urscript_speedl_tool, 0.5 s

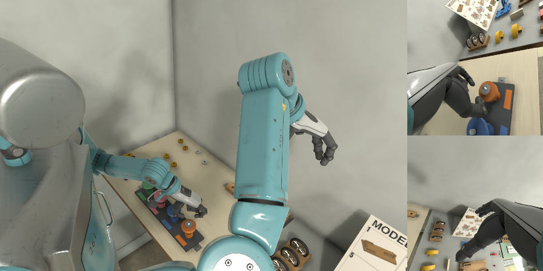R 201 375 440, 0 100 0, 98 0 22, 96, tips 15 -12 123, 21 106 124, 4 106 125. L -23 790 613, 0 100 0, -100 0 1, 19, tips 17 -22 107, 17 -70 108, 7 -44 65. Base. Camera 1670, 2 59 81, 100 -3 0

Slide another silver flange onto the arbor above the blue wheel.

speedl(in_tool([0.000, 0.000, 0.000, 0.00, 0.00, 0.00]), a=5) # right
rq_move(0) # right
set_thumb([0.000, 0.000, 0.000]) # right
set_index([0.000, 0.000, 0.000]) # right
set_middle([0.000, 0.000, 0.000]) # right
speedl(in_tool([-0.184, -0.011, -0.004, -0.01, -0.01, -0.67]), a=5) # left
rq_move(202) # left
set_thumb([0.000, -0.002, 0.000]) # left
set_index([0.000, 0.000, 0.000]) # left
set_middle([0.000, 0.001, 0.011]) # left
set_base([0.000, 0.000, 0.000])
